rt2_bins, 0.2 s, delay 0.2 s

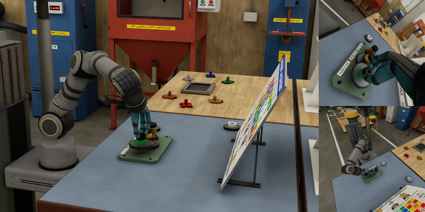R 424 -139 76, 1 -1 -100, 17 98 -1, 22, tips 15 23 104, 20 58 104, 5 58 104. Base. Camera 819 -1370 558, -25 92 -29, 96 27 1

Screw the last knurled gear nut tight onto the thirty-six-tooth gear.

0 127 128 127 129 129 40 236 127 126 130 129 129 129 128 130 129 128 128 128
